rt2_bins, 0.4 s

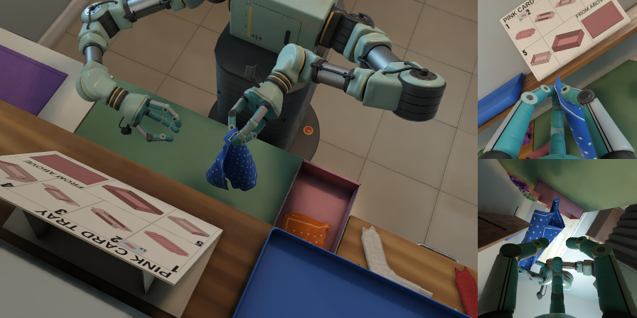R 491 -115 201, -2 96 -28, -100 -2 0, 33, tips 0 -24 147, 21 12 147, -21 12 147. L 518 81 385, 98 -20 -7, -20 -98 0, 0, tips 0 6 148, 3 -7 148, -7 -4 148. Base. Camera 877 241 1191, -36 -15 -92, -44 90 3

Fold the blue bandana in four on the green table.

0 123 152 132 130 129 128 194 128 128 128 128 128 128 128 128 128 129 130 128 127 128 81 179 128 128 128 128 128 128 128 128 128 128 128 128
